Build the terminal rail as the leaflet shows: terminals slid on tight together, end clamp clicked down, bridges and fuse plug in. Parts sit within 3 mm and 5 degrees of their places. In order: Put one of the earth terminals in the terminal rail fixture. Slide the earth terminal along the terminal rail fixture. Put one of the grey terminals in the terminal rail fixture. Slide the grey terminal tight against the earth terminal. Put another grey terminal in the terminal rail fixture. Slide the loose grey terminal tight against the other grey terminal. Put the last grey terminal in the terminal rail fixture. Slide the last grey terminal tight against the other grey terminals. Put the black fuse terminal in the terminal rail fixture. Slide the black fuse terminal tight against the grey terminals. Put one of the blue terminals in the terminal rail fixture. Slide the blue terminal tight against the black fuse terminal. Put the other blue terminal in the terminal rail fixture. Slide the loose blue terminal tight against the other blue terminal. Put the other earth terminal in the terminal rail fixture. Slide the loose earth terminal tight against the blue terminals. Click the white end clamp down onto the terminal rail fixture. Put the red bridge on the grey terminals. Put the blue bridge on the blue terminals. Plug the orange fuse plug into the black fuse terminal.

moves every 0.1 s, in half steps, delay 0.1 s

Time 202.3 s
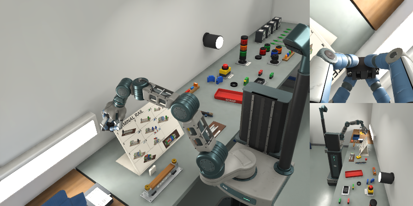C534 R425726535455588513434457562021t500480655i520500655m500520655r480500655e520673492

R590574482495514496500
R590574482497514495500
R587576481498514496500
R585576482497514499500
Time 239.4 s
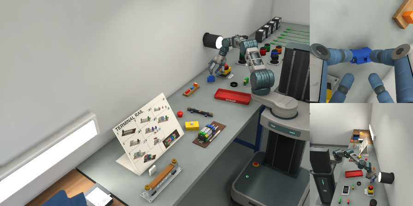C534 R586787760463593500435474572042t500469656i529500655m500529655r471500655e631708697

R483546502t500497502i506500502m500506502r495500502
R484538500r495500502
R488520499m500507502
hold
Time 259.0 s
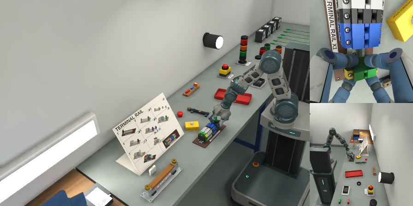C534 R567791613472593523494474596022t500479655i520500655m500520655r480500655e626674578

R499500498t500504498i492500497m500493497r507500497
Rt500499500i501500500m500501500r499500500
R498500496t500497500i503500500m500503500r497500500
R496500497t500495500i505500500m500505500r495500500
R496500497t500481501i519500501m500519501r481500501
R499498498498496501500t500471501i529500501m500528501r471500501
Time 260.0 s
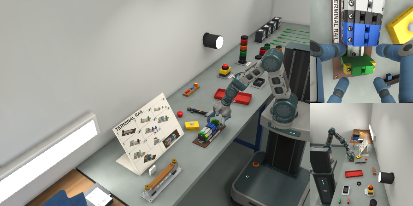C534 R567787614467594510476482595077t500452657i547500657m500548657r452500657e630672583

R495496498474446507500
R492506493476446506500
R489512492475444509500
R488512490477448508500
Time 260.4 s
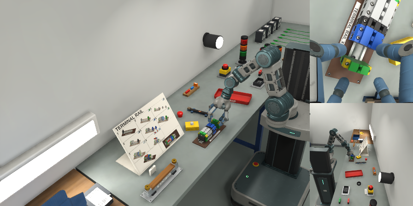C534 R566787612464591480441495581076t500452657i547500657m500548657r453500657e623675597

R486508487482462505500
R482504480490478503500
R478500471
R473500467498498501500
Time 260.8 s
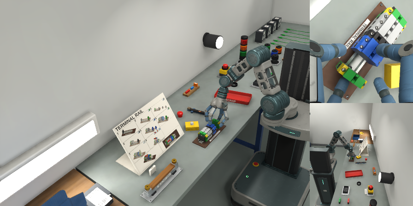C534 R563788608468587462423500564076t500452657i547500657m500548657r453500657e618678604

R474500468
R478500476
R488500486
hold
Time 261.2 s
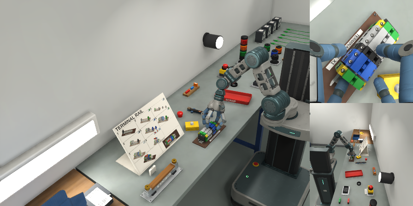C534 R558788602468587461423501564076t500452657i547500657m500548657r452500657e616679602

hold
R510474510t500505500i495500500m500495500r500500501
R513448520501496502500t500511500i489500500m500489500r499500500
R496440518510478502500t500501501i497500500m500497500r504500500
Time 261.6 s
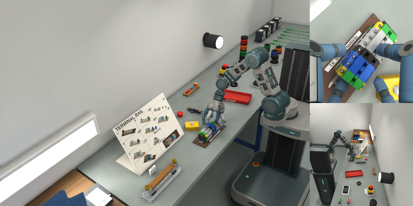C534 R559782604468587462423500563068t500457657i543500657m500544657r452500658e619677600

R472446506518460504500t500507498i487500497m500487497r518500496
R449458493523448506500t500504500i496500500m500496500r511500499
R441468486524446507500t500507499i491500498m500491498r507500498
R436474482524446510500t500513497i481500494m500481494r514500495
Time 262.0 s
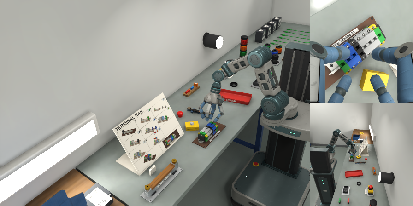C534 R552774604476591465408490537054t500463656i535500656m500536656r463500656e616676596

R436476482521446514500t500501500i498500500m500498500r503500500
R441476484519448515500t500508498i488500497m500489497r514500497
R449478489516454514500t500494503i511500504m500511504r493500504
R469486494510472510500t500495502i510500503
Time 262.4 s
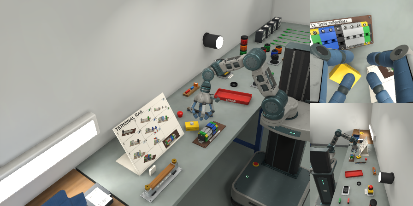C534 R539769601480594471402479497037t500470655i525500654m500526654r473500654e609678594

R490494498503490505500
hold
R500500500
hold
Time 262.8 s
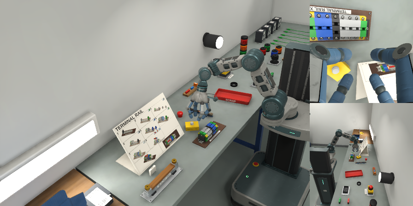C534 R537767600480594472404476488053t500464657i536500657m500535657r464500657e609678594

B505500500
B515500499
B525500498
B534500498
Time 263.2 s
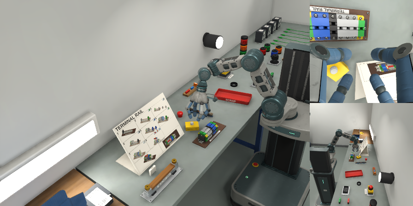C534 R534767597479594472404475488053t500464657i536500657m500536657r464500658e605678590

B543500497
B550500496
B556500496
B561500496
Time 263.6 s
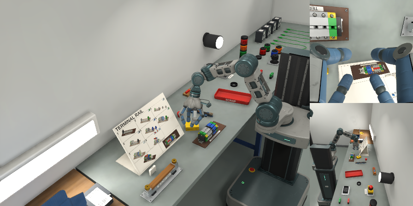C534 R521767583479594472404476489053t500464657i536500657m500536657r464500658e591678573

B564500495
B565500495
B565500496
B564500496
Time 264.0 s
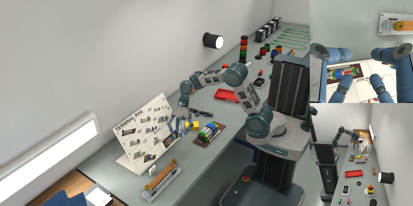C534 R502767562479594473404476490053t500464657i536500657m500536657r464500658e572678552

B560499496
B555499496
B549500498
B541500499
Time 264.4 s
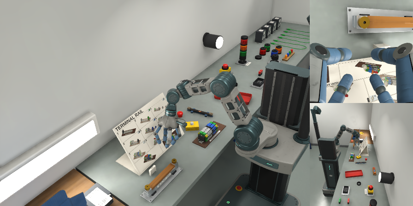C534 R485768544479594473403476492053t500464657i536500657m500536657r464500658e556678534

B533500498
B523500498
B513500500
hold
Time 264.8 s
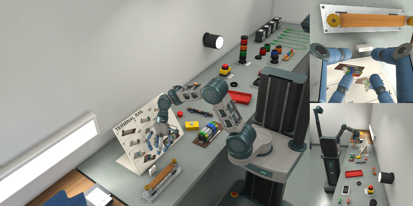C534 R476768535479594473403476492053t500464657i536500657m500536657r464500658e548678526

hold
hold
hold
R487532493t500503500i497500500m500497500r504500500
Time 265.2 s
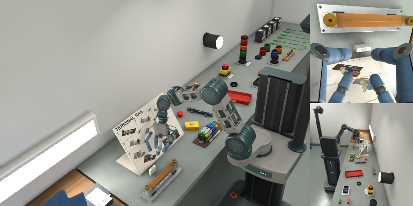C534 R476767535479594473403476492053t500464657i536500657m500536657r464500658e549678526

R476564485500498500500t500505500i496500500m500496500r505500500
R471582479i496500500
R474580480t500503499i496500499m500496499r505500498
R481574481t500509497i485500495m500485495r515500495
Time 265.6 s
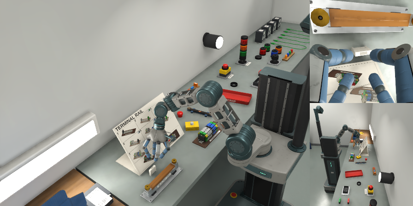C534 R472781531479594472403476491045t500468657i533500657m500532657r468500657e540684527

R485566481t500503499i495500498m500495498r506500498
R489554483t500508498i488500496m500488496r512500496
R491542487t500495502i507500503m500508503r492500503
R494524494m500508503
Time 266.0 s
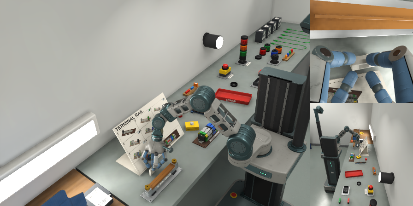C534 R469794528479594472403476491028t500475655i523500654m500522654r479500654e534690528

R498508496502500499500
hold
hold
Rt500506500i495500500m500495500r506500500
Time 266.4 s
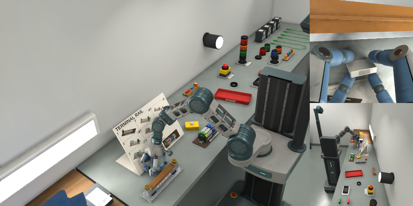C534 R468796527479594473403476491043t500469657i531500657m500531657r469500657e534690527

Rt500512500i489500500m500489500r512500500
Ri489500500m500489500r511500500
Rt500502499i496500499m500496499r504500499
Rt500506497i489500495m500489496r511500495
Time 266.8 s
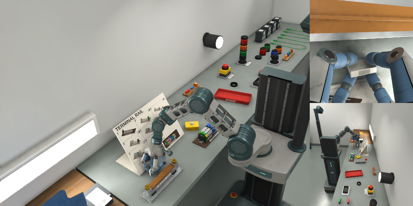C534 R468796527479594473403476491024t500479657i521500657m500522657r479500658e534690527

Rt500511495i483500492m500483492r518500491
Rt500514494i480500490m500480490r520500490
Rm500483491
hold
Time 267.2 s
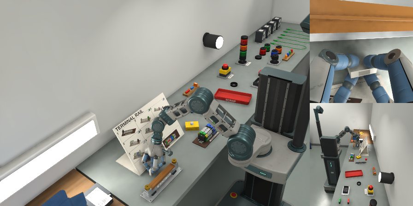C534 R468796527479594473403476491018t500482656i518500656m500518656r482500656e534690527

hold
R499468503
R500434509
R504412532500506500500
R508410557500510500500
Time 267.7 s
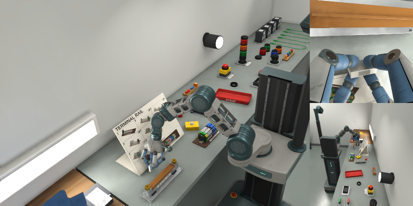C534 R468784530479594474403476492018t500482656i518500656m500518656r482500656e538685527

R517416579499518503500
R527428590499524503500
R538440597499530507500
R545448598500532513500
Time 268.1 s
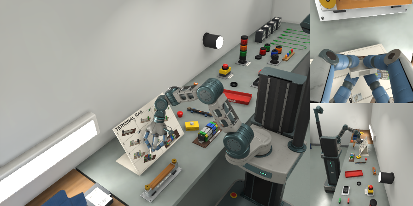C534 R475767551470593479405471512018t500482656i518500656m500518656r482500656e547678531

R556458597500534513500
R562464596500534509500
R567472596501534506500
R572476593500534504500
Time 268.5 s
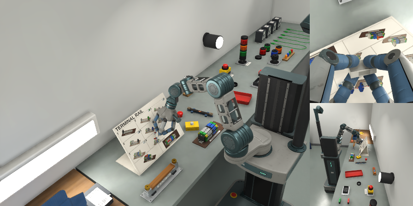C534 R486760569459591487412465532018t500482656i518500656m500518656r482500656e558674533

R578482587500534504500
R582488586502534504500
R587492583501534502500
R590496579500534500500
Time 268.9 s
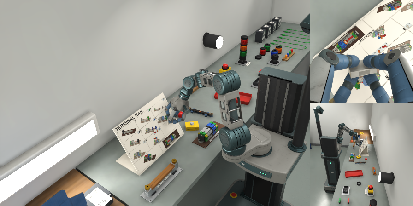C534 R504757588455589499424462553018t500482656i518500656m500518656r482500656e564672534

R592500575500534500500e522502511
R595506572499534498500e521504514
R599508567498534496500
R599512567498534496500
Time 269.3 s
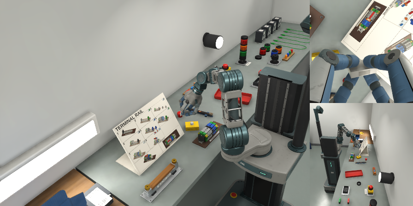C534 R524758604456589509440463571018t500482656i518500656m500518656r482500656e569672537

R601516562496534497500
R603520556495534496500
R602526552495534496500
R603530549494534494500
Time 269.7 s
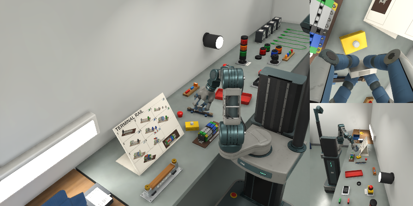C534 R546762617461591517458467585018t500482656i518500656m500518656r482500656e572673543

R606532546489534492500
R605536544486534491500e512506557
R605544539490532494500e516504560
R601552532495530496500
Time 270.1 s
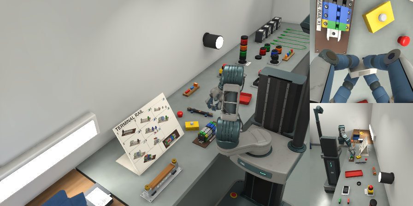C534 R569771626470594518479475595018t500482656i518500656m500518656r482500656e576674555

R597562525498524496500e533514557
R587570519499518498500e538518559
R562572515500510500500
R535566506500506500500
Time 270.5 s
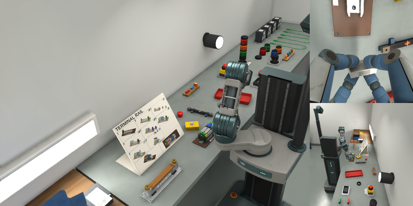C534 R587785631473594520492477597018t500482656i518500656m500518656r482500656e584678567

R513556500
R503546501
R500528500
hold
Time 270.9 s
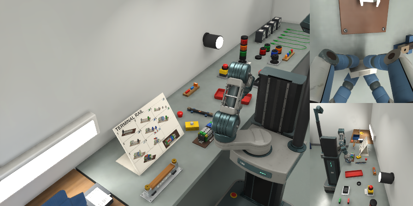C534 R589795631473594521493477597018t500482656i518500656m500518656r482500656e587682572

hold
hold
hold
R499506498502500499500
R499512498504500498500
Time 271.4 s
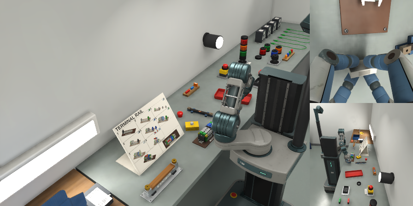C534 R589795631474594521493476597018t500482656i518500656m500518656r482500656e587682572

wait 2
Rr516500492
hold
Rt500509496i487500494m500487494r512500494
R498502501t500503499i496500498m500496498r504500498
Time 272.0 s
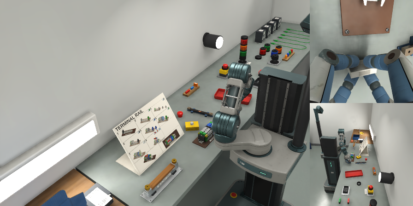C534 R589796631474594522493475597019t500481656i519500656m500519656r482500656e587683572

Rt500499500i501500500m500501500r499500500
Rt500497500i503500500m500503500r497500500
R500504500t500495500i505500500m500505500r495500500
Rt500486501i515500501m500515501r485500501
Rt500484501i516500501m500516501r483500501
Rt500490501i510500501m500510501r489500501
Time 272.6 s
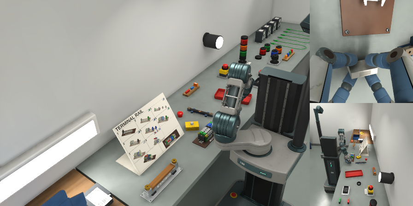C534 R589797631474594522493475597038t500471657i528500657m500528657r473500657e587683572

Rt500497500
Rt500501500
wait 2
R506474494
R512450489500498500500e490470481
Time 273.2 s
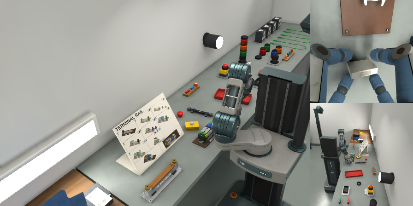C534 R589796631474594522493475597051t500465657i535500657m500535657r465500657e587682571

R514440488497490499500
R511442494493482499500
R503444505488466499500
R495446516484452500500
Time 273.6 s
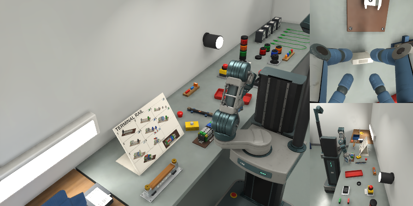C534 R591784629473595517484478596050t500466657i535500657m500535657r465500657e585677569

R490452524481446499500
R489458522483450498500
R493476513489468497500
hold
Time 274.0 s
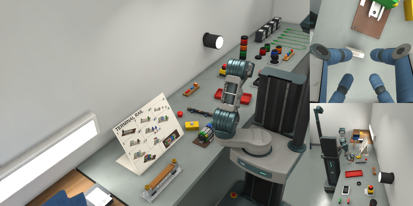C534 R589774632473596495449490586050t500466657i535500657m500535657r465500657e584679577

hold
hold
R500500500i501500501
Rt500491503i514500504m500508503r487500504
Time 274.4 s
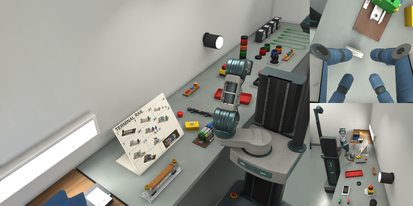C534 R589774632473596494448491585050t500466657i535500657m500535657r465500657e584679577

Rt500472506i537500505m500527506r463500505
Rt500454503i568500493m500547503r432500494
Rt500454498i574500480m500550498r426500480
Rt500467494i555500477m500536494r445500477
